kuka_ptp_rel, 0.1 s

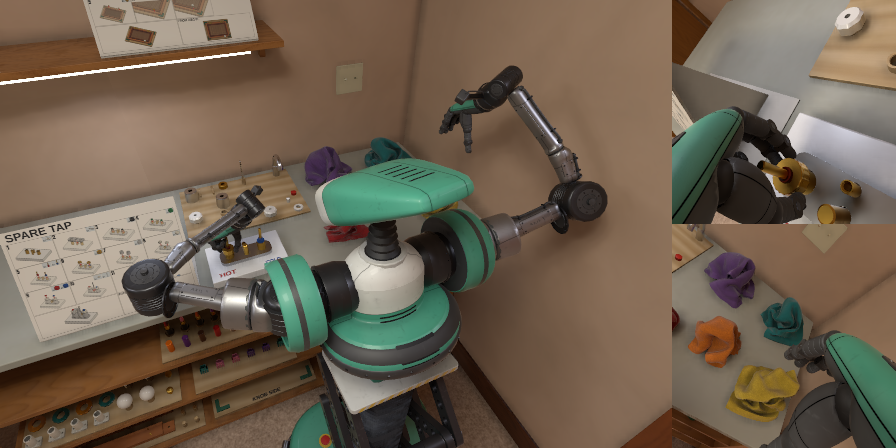R joints 52 108 10 113 113 -97 25, 331 -371 388, 0 0 -100, 100 0 0, 96, tips 15 -12 123, 21 106 124, 4 106 125, -13 107 122, -28 104 102. L joints 102 64 -91 122 57 -106 110, 477 290 81, 0 1 -100, -54 -84 -1, 32, tips 15 -23 124, 24 -70 126, 6 -70 126, -10 -41 66, -22 -39 60. Torso joints 212. Base. Camera -438 318 920, 69 -29 -66, -39 -92 0

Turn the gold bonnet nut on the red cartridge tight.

R: PTP_REL {A1 0.10, A2 -0.07, A3 -0.07, A4 -0.01, A5 -0.04, A6 -0.06, A7 -0.02}
L: GRIP(13.8)
L: SET_thumb({thumb_x 1.1, thumb_y -10.3, thumb_z -4.0})
L: SET_index({index_x -0.4, index_y 6.1, index_z -2.0})
L: SET_middle({middle_x 0.0, middle_y 5.5, middle_z -2.0})
L: SET_ring({ring_x 0.0, ring_y 0.1, ring_z -2.8})
L: SET_little({little_x 0.0, little_y 0.0, little_z -2.0})
